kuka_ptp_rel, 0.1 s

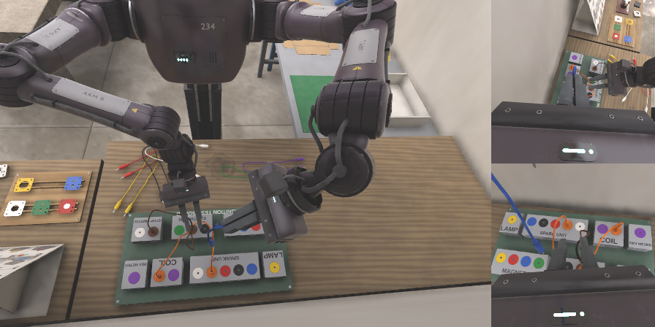R joints 101 26 -110 108 -55 -38 -25, 571 -24 1051, 69 13 -71, 19 -98 0, 21. L joints 121 27 -112 62 -49 56 -109, 649 61 1297, 11 -70 -70, -99 -15 0, 2. Torso joints 809. Base. Camera 769 37 1722, -49 12 -87, 9 99 9

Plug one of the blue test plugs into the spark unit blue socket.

R: PTP_REL {A1 -1.18, A2 -4.37, A3 0.85, A4 -4.56, A5 -0.57, A6 0.35, A7 0.22}
L: PTP_REL {A1 -0.17, A2 -0.83, A3 -0.54, A4 -1.42, A5 0.22, A6 0.74, A7 -0.26}
L: GRIP(0.0)
